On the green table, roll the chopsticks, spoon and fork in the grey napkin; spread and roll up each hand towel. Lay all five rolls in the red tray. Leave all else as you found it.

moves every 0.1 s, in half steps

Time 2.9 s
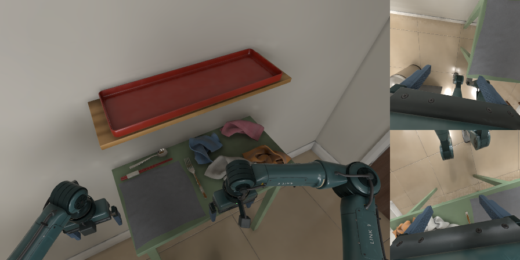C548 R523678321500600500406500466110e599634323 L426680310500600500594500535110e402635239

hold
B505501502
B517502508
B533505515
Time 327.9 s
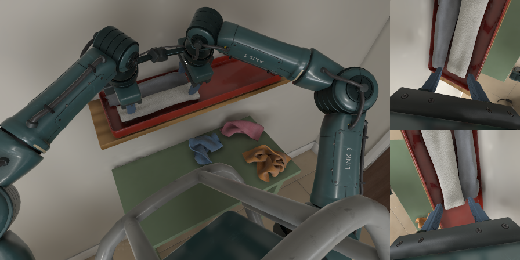C548 R491601385479588542461453579060e571574339 L454601366479588542539547421060e429570279

Re512470508 Le486466500
R500500500e510472507 Le487468501
Re509472508 Le487470501
Re509472508 Le486470503
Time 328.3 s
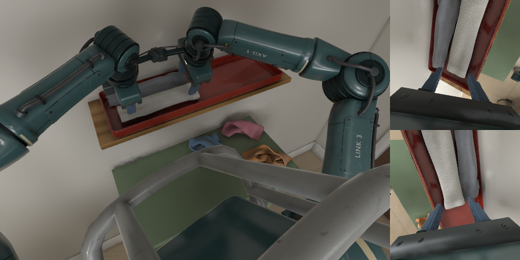C548 R491601385479588542461453579060e574567340 L454601366479588542539547421060e426563279

R501500498e507474507 Le489472502
Re505478506 Le492476502
Re502482504 Le494482501
Re502486504 L501498498e496484502
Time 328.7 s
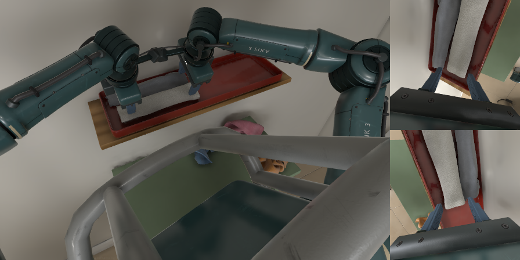C548 R491601385480588542461453579060e575562342 L454601366479588542539547421060e424558279

Le497488501
R500498500 L500498500
R500498500e500494500 Le499496502
hold
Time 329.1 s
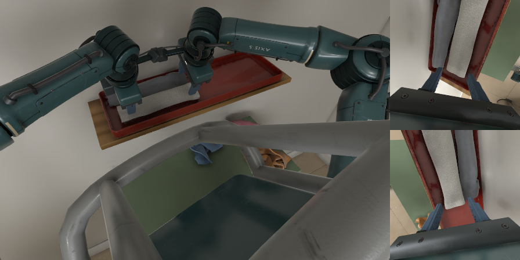C548 R491601385479588542461453579060e575561342 L454601366479588542539547421060e424556279

hold
hold
hold
R502514511486500493508 L498512511486500493511
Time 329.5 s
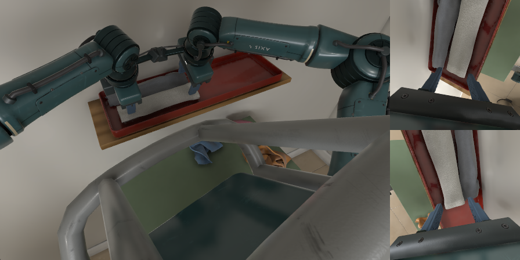C548 R491601385479588542461453579060e575561342 L454601366479588542539547421060e424556279

R504528522473500486500 L495526518473500486500
R504534529467500485500 L495538525465500483500
R505534528467500485500 L496538524467500485500
R502542518468500483500 L498542513470502484500
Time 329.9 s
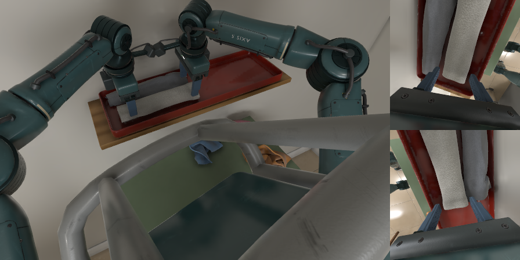C548 R492609391491598518457480588068e566565346 L453608370491598518543520412071e429565290

R499550509471500485500 L497548508473500486500
R497540505482500490500 L497540505482500490500
R499524502 L499526502492500497500
R501516498498500499500 L500516500498500499500
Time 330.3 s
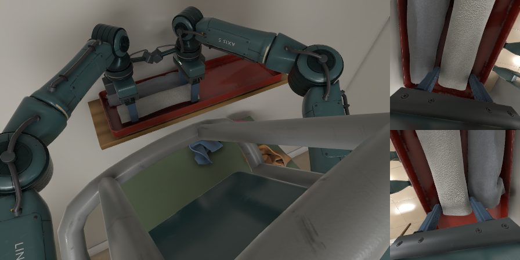C548 R491616391497600507456492589068e558570349 L452616371497600507544508411071e433573296

R501516498 L501516498e499500502
hold
L499502502
L500500500
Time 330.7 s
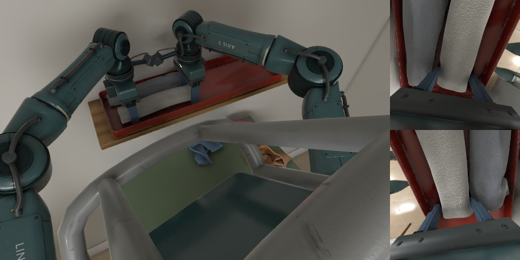C548 R492618391497600507456493589068e558571350 L452618371497600507544507411071e433573296

R500500500500500500490 L500500500500500500490
R500500500 L500500500
L501500498
hold
